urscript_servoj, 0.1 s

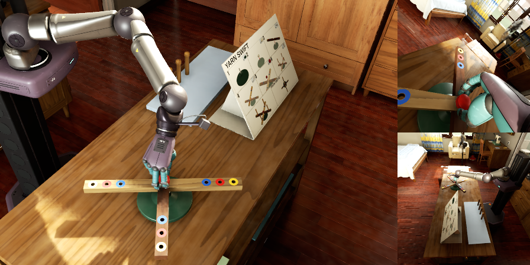R joints -19 85 -78 67 49 57 58, 642 -253 101, 1 -1 -100, -5 -100 1, 27, tips 10 27 124, 25 65 125, 7 71 126, -11 43 56, -22 42 51. Torso joints 698. Camera 929 -912 979, -20 69 -69, 96 29 2
servoj([-0.3343, 1.4833, -1.3635, 1.1693, 0.8638, 0.9929, 1.0183])
rq_move(185)
set_thumb([0.010, 0.027, 0.124])
set_index([0.025, 0.065, 0.125])
set_middle([0.007, 0.071, 0.126])
set_ring([-0.011, 0.043, 0.056])
set_little([-0.022, 0.042, 0.051])
set_torso([0.698])

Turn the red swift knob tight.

servoj([-0.3340, 1.4826, -1.3650, 1.1711, 0.8584, 1.0114, 1.0249])
rq_move(237)
set_thumb([0.022, 0.047, 0.118])
set_index([0.022, 0.055, 0.122])
set_middle([0.006, 0.056, 0.120])
